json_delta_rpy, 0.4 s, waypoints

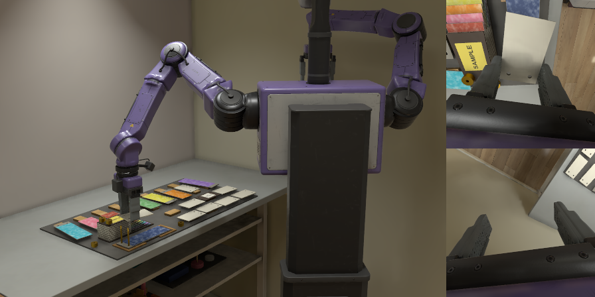R 483 -75 461, 0 0 -100, 0 100 0, 94. L 88 557 103, 0 0 -100, -79 -61 0, 55. Base. Camera -1448 280 678, 97 -1 -24, -1 -100 -1

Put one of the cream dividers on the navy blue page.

{"right": {"position": {"x": 0.1, "y": -0.3, "z": -0.1}}, "left": {"position": {"x": -20.4, "y": 6.5, "z": -13.6}, "rotation": {"roll": 0.0, "pitch": 0.2, "yaw": 13.3}, "grip": 0.50}}
